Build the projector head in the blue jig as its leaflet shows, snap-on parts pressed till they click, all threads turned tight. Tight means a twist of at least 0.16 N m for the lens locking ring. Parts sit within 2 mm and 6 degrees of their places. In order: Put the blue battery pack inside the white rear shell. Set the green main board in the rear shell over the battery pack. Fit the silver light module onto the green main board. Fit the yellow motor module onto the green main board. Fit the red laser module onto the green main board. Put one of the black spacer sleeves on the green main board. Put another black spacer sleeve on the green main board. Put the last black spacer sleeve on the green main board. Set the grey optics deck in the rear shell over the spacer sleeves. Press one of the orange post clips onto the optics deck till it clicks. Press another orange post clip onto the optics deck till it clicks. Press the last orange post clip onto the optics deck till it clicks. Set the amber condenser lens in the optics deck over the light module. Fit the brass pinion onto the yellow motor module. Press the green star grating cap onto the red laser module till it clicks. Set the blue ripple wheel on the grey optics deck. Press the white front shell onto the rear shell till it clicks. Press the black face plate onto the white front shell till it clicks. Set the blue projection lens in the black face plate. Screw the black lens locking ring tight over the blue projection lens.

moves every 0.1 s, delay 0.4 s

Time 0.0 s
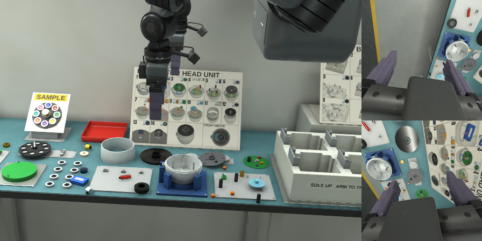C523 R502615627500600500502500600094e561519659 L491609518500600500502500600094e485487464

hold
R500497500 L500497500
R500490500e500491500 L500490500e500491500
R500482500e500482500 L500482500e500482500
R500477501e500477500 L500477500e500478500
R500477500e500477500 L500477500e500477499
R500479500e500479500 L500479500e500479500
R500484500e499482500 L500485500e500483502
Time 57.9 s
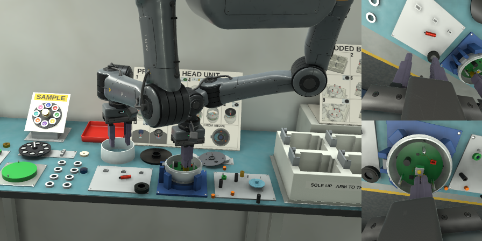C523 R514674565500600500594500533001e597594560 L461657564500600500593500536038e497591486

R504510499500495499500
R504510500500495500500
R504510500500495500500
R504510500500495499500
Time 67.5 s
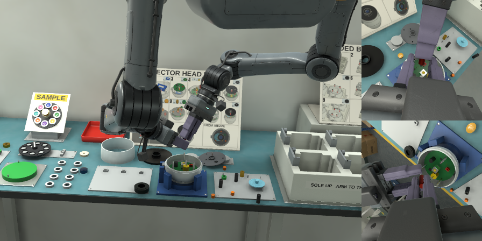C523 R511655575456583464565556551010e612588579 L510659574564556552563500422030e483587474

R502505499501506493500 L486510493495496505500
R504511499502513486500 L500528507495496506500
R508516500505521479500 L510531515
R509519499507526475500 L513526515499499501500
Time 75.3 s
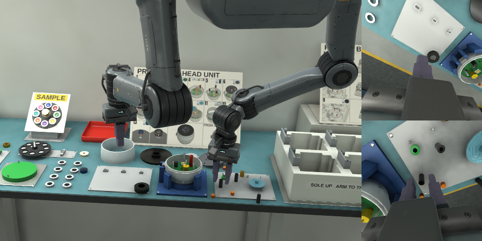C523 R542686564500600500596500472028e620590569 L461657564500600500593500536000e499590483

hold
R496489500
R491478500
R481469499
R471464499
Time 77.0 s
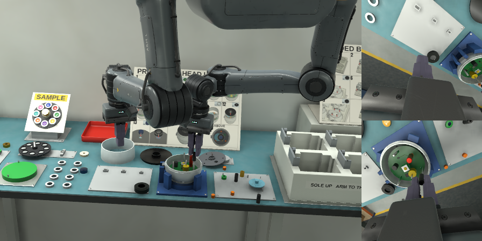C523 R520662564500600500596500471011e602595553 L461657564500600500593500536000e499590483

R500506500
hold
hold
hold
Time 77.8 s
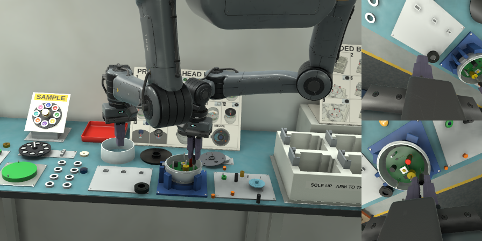C523 R519665564502600500596498471011e600595555 L461657564500600500593500536000e499590483

R500510500
R500504500
hold
hold
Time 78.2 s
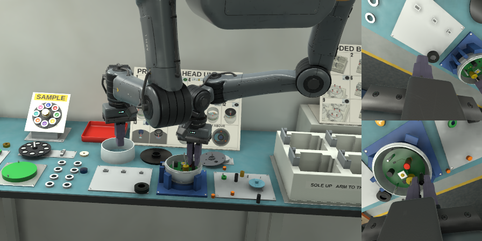C523 R519672564502600500596498471011e600594560 L461657564500600500593500536000e499590483

hold
R500488500
R503478501500500500509e504502486
R517485505500500501500e516501489
R534497511e531500497
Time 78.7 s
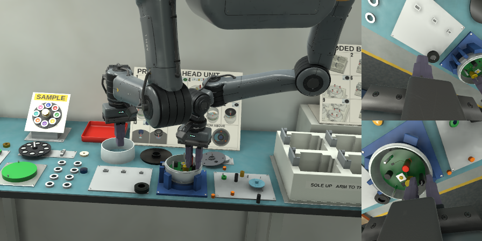C523 R519674564502600500596498471019e600594562 L461657564500600500593500536000e499590483

R546506515e540496506
R548512516
R548515516500499501500
R547514515
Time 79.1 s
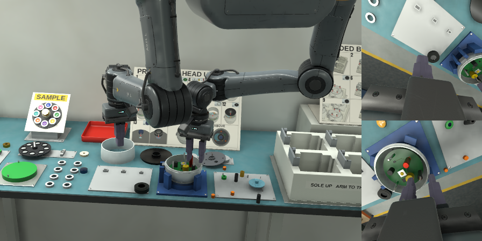C523 R522667564501600500596499471028e604594558 L461657564500600500593500536000e499590483

R538511512
R526508508e522490511
R513504504
hold
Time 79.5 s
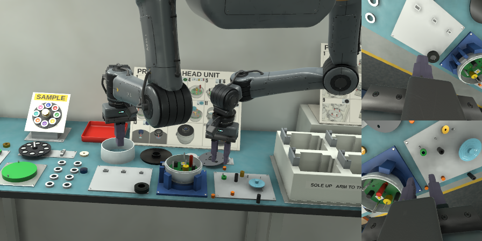C523 R543672571501600500596499471028e623591562 L461657564500600500593500536000e499590483

R500500500
hold
R500502500
R500511500
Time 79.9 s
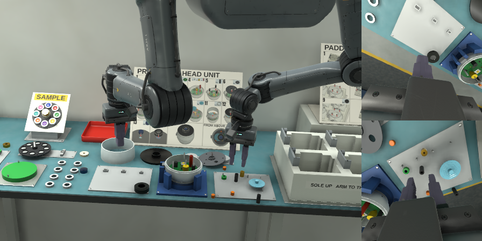C523 R556675574500600500596500472028e634587567 L461657564500600500593500536000e499590483

R499520500
R499523501
R500521500
R500512500
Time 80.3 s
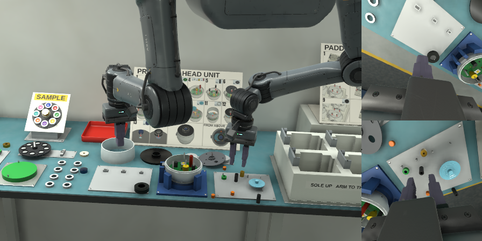C523 R556676574500600500596500472028e634587567 L461657564500600500593500536000e498590483

R500504500
hold
R501500500500500500481
hold
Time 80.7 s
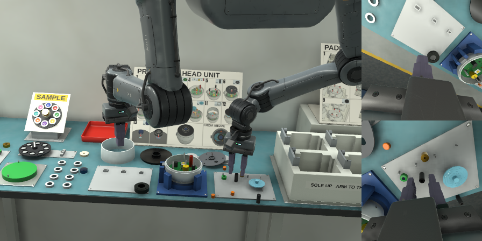C523 R556685574501600500596499472028e631587569 L461657564500600500593500536000e498590483

hold
hold
hold
hold
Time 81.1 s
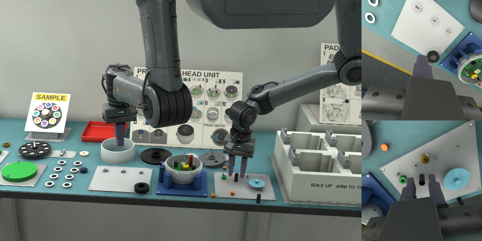C523 R556686575500600500596500472028e631587569 L461657564500600500593500536000e498590483

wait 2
R496491500
R490482501
R478478502e486506495
R467477503e474510493
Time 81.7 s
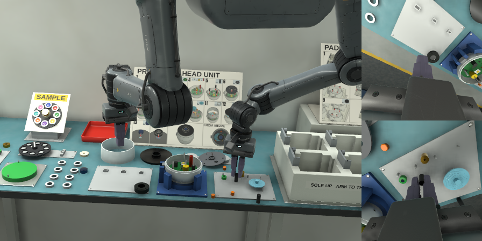C523 R556686574500600500596500472011e631587569 L461657564500600500593500536000e498590483

R459476504e465513489
R457477504500501500500e459512486
R456478504e455510485
R456478504e454507486
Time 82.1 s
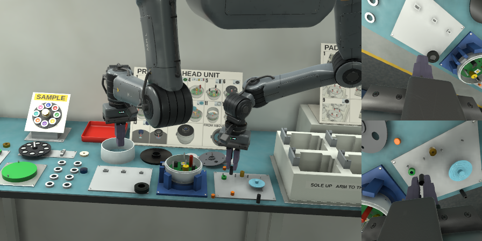C523 R549678575500600500596500472011e629588568 L461657564500600500593500536000e498590483

R457481504e454503490
R459484504e458499496
R467489504
R476494503
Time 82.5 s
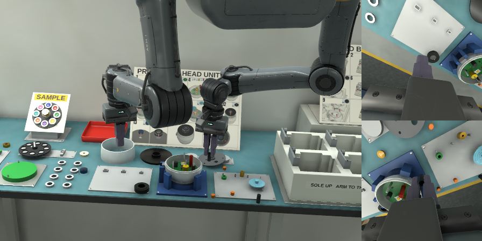C523 R528667578500600500596500471011e606594561 L461657564500600500593500536000e498590483

R488500501
R496502500500501500500
hold
R501501500500500500500
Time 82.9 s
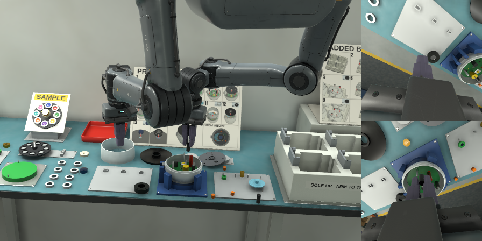C523 R514662580500600500596500471011e593593561 L461657564500600500593500536000e498590483

hold
hold
R500503500
R500507499
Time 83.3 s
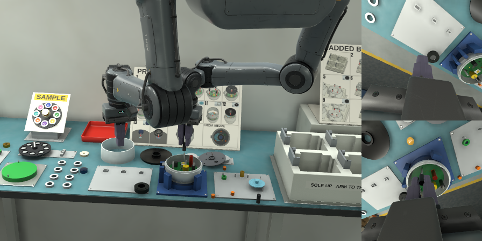C523 R512662580501600500595500470011e591593562 L461657564500600500593500536000e499590483

R500507500500500499500
R500505500
R499503500
hold
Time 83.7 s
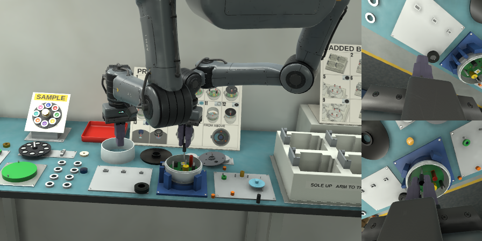C523 R512664580501600500595500470011e591593563 L461657564500600500593500536000e499590483

hold
hold
R500508500
R500516500
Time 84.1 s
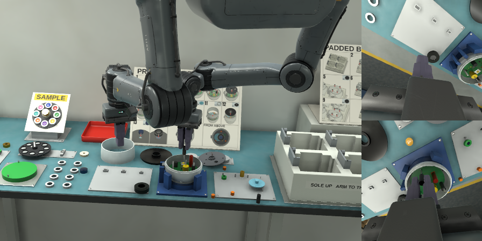C523 R512666580501600500595499470011e591592564 L461657564500600500593500536000e499590483

R500518500
R500516500500500501508
R501510500
R501503500500500500500
hold
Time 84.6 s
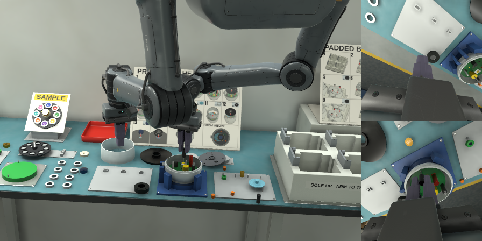C523 R512669580502600500596499470011e591592567 L461657564500600500593500536000e499590483

hold
hold
hold
hold
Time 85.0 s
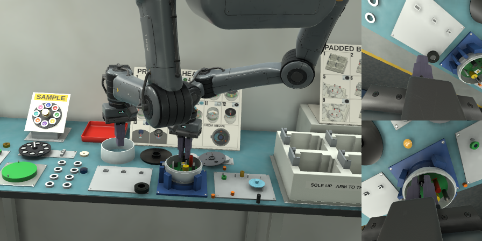C523 R512674580501600500595499470013e591591569 L461657564500600500593500536000e499590483

R500488500
R503476498500500500509e503503488
R518478490
R535488481
R547499474
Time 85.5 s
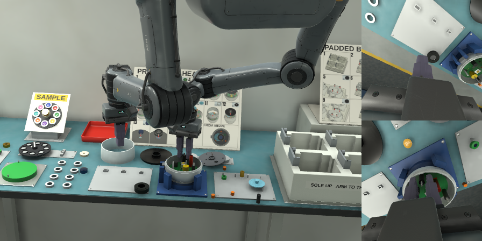C523 R512673580501600500595499470019e591591569 L461657564500600500593500536000e499590483

R551506473
R551510474500499500500e556495497
R550513473
R550514472
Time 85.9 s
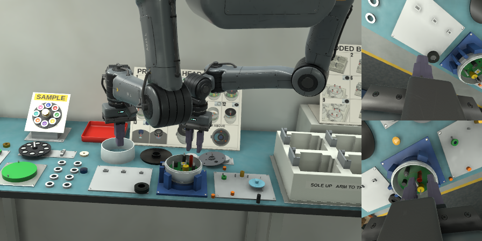C523 R522665574501600500596499470028e599594560 L461657564500600500593500536000e499590483

R550514473
R549513474499500501500
R547513474
R539510479e523482521
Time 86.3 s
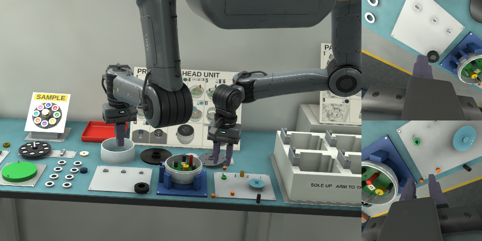C523 R544670561501600501596499471028e622592558 L461657564500600500593500536000e499590483

R527507485
R513504493
hold
hold
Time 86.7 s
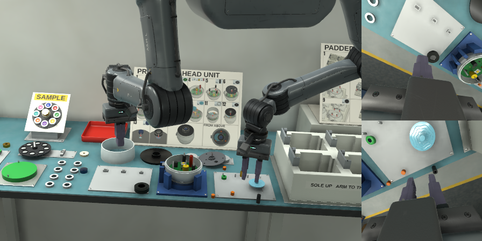C523 R565675549500600500596500471028e641583568 L461657564500600500593500536000e499590483

hold
R500511500
R500521500
R499523500
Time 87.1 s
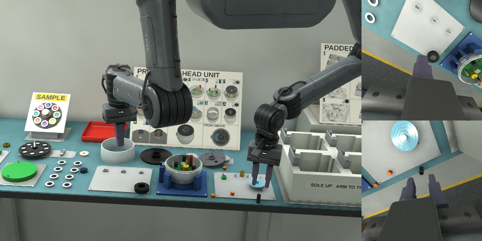C523 R570677546500600500596500471028e645579572 L461657564500600500593500536000e499590483

R500521500
R500513501
hold
hold
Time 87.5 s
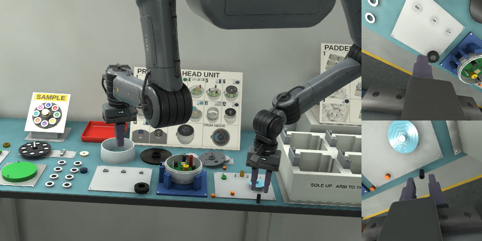C523 R570683546500600500596500471028e643581572 L461657564500600500593500536000e499590483

R500500500500499500481
hold
R500500500500500500500
hold
hold
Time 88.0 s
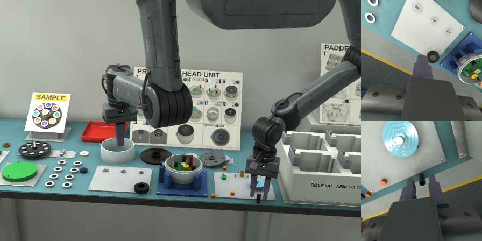C523 R570687546500600500596500471028e640582571 L461657564500600500593500536000e499590483

hold
hold
hold
R495488501e500499503
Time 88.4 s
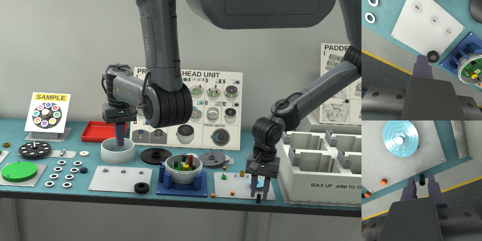C523 R570687546500600500596500472012e640582571 L461657564500600500593500536000e499590483

R487478503500499500500
R471476508500497500500
R456478510500495500500
R448479511500494500500
R447480513500495500500e461520476
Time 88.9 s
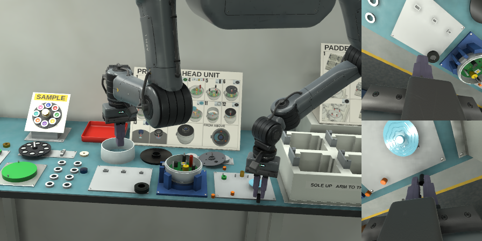C523 R569685546500600500596500472011e641582572 L461657564500600500593500536000e499590483

R447480514500495499500e455519475
R446480514500494500500
R446480512500494500500
R447481513500495500500
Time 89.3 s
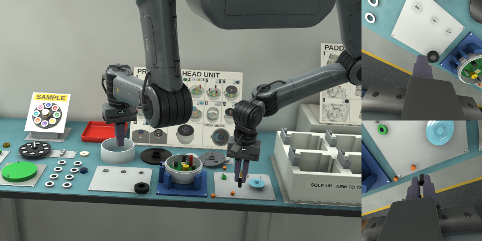C523 R552675551500600500598500478011e632587566 L461657564500600500593500536000e498590483

R447484513500495500500
R448487513501494500500
R457494511501495500500
R470502508500497500500
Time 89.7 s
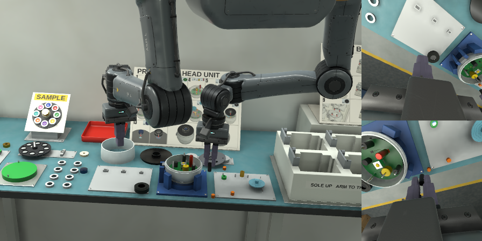C523 R529666558500600500599500487011e611594556 L461657564500600500593500536000e498590483

R486505504
R496503501
hold
hold
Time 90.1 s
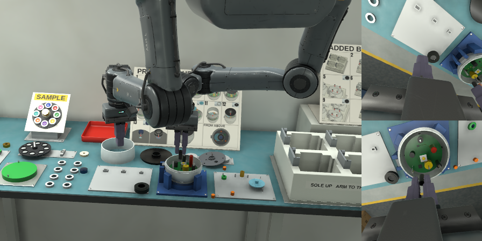C523 R507661564500600500600500494011e589593556 L461657564500600500593500536000e498590483

hold
R500504500e499499508
R500507499500500501500
R500506500
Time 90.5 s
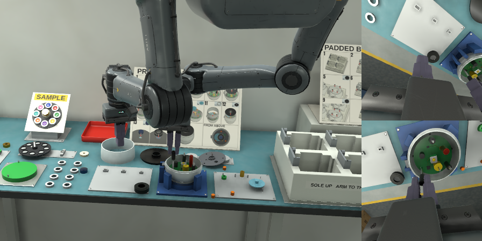C523 R503662565500600500600500496011e585592559 L461657564500600500593500536000e498590483

R500505500500500501500
R500503500
hold
hold
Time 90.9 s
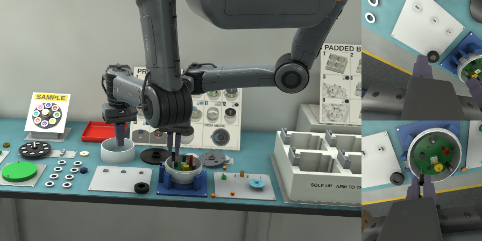C523 R503664565499600500600501496011e585592561 L461657564500600500593500536000e498590483

R500508500
R500516500
R500518501
R500517500500500500508
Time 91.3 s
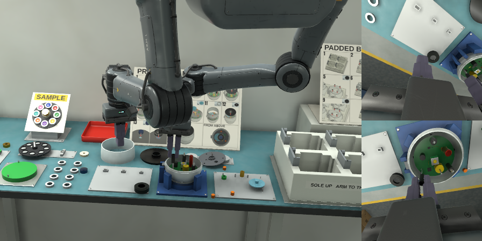C523 R503665565498600500600502496011e586592563 L461657564500600500593500536000e499590483

R500510500
hold
hold
hold
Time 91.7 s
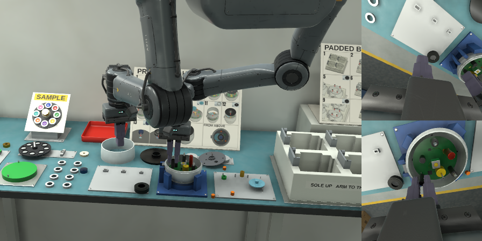C523 R503671565499600500600501496011e585591566 L461657564500600500593500536000e498590483

hold
hold
hold
R500489499
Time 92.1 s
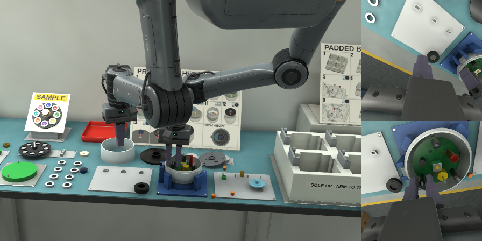C523 R503673565499600500600501496019e585591567 L461657564500600500593500536000e498590483

R501477500500500500523
R505470508500502499500
R512471518501504498500
R522484532501507496500
R530498542501510495500e508502497
R532508546502511495500
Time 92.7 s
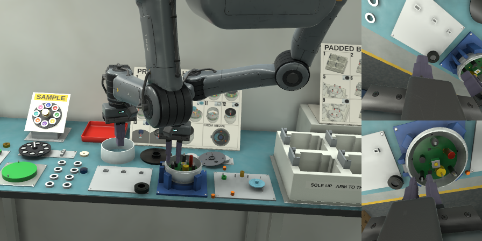C523 R503668565498600500600502496019e586592564 L461657564500600500593500536000e499590483

R531514546502510495500
R530520543502510495500
R529525541502510495500
R528526540502509496500
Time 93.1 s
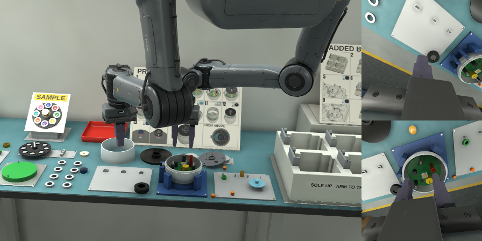C523 R512661577503600500599497485042e590593558 L461657564500600500593500536000e499590483

R526525538502508496500
R521520531502507497500e506493524
R515514522502505498500
R508507512501503499500
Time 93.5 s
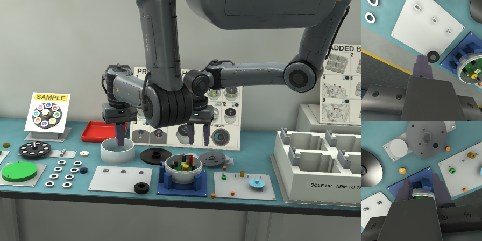C523 R526669596511599502595490470042e595592567 L461657564500600500593500536000e499590483

hold
hold
hold
hold
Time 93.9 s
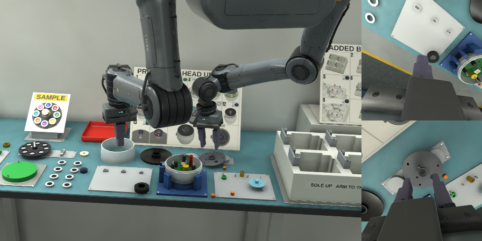C523 R536678610516599503590486459042e598590577 L461657564500600500593500536000e499590483

hold
R502511499
R504521500
R504523501
R503520501
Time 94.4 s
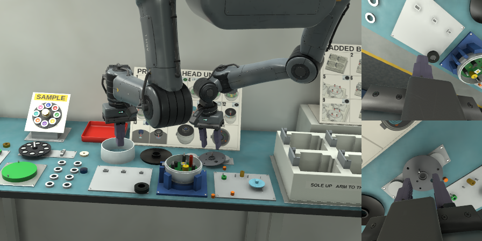C523 R537679610516599503590486459042e598589577 L461657564500600500593500536000e499590483

R502512500
R501504500
hold
R500500500500500500478
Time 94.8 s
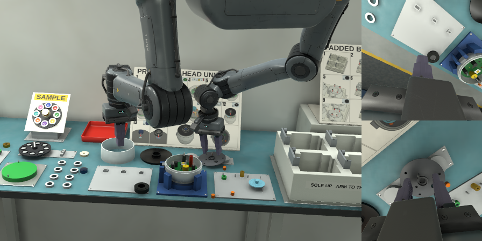C523 R538686610517599503590486459042e597589579 L461657564500600500593500536000e499590483

hold
hold
hold
hold
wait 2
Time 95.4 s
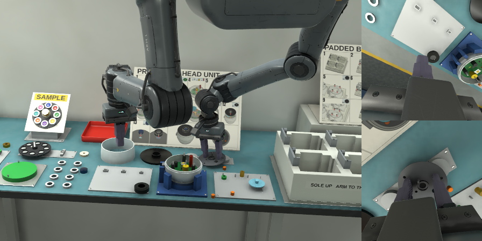C523 R539689611516599503590486459042e597588580 L461657564500600500593500536000e499590483

hold
R500490500
R498480498499497500500
R492473488497486501500e504502496
R484470477495473502500
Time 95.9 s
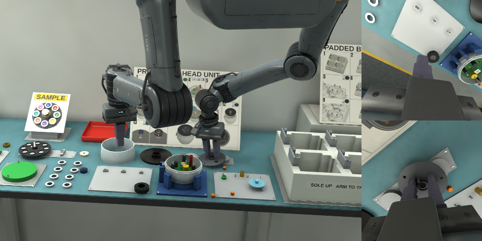C523 R539689611516599503590486459024e597588580 L461657564500600500593500536000e499590483

R479470469494464502500
R476472465494460502500
R475474465495458503500
R475477464495457503500e484503484
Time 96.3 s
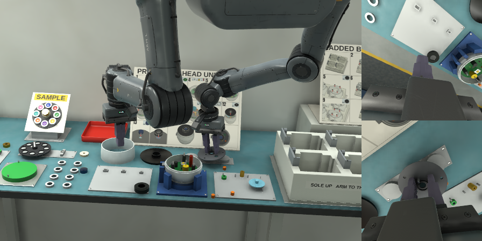C523 R537681608515599503594487468024e599589578 L461657564500600500593500536000e499590483

R475486463495457503500e486504480
R474494462496457503500e490503486
R476498465497459504500e490499499
R477500469498462504500
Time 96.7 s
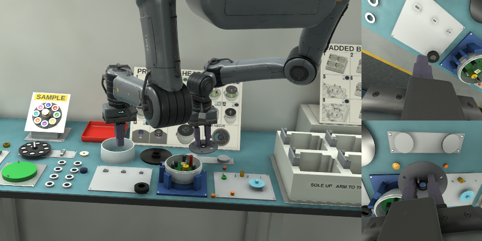C523 R526669594509600502596491527024e595590575 L461657564500600500593500536000e499590483

R483501477499470503500
R489501483499480502500
R495502491499490501500
R498503497
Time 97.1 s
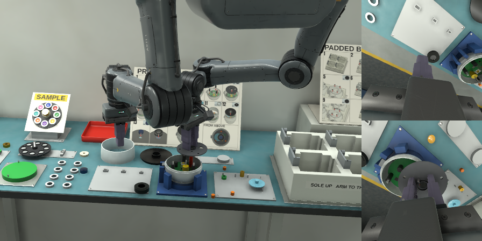C523 R515665578503600500560498580024e590591570 L461657564500600500593500536000e498590483

hold
hold
hold
R501503501
